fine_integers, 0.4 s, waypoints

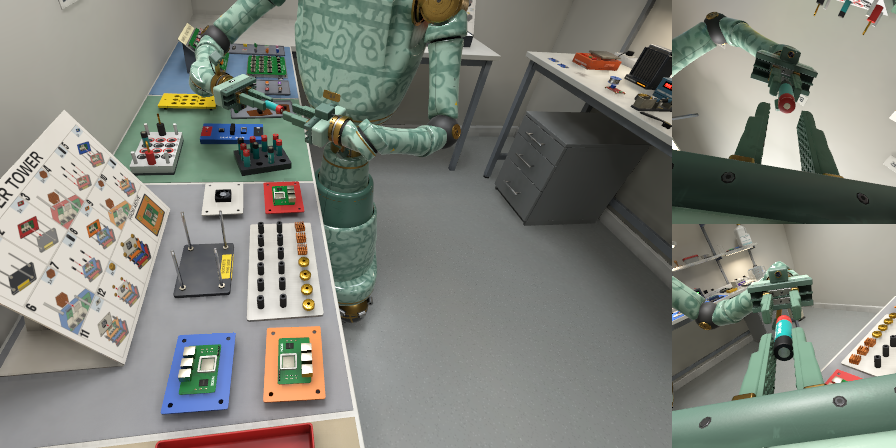R 402 -44 1093, 1 100 -3, 100 -2 -7, 17. L 401 41 1093, 0 -100 0, 99 0 -17, 28. Base. Camera 1097 549 1488, -67 -34 -65, -52 85 9
40235,-4412,109295,-12729,-11688,-11559,1696,40101,4133,109349,11263,13298,-13358,2798,0,0,0

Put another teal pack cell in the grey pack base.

43790,-12401,107840,-15516,-14367,-9538,1096,37642,12750,109865,13573,16094,-11246,2798,5,-2,4
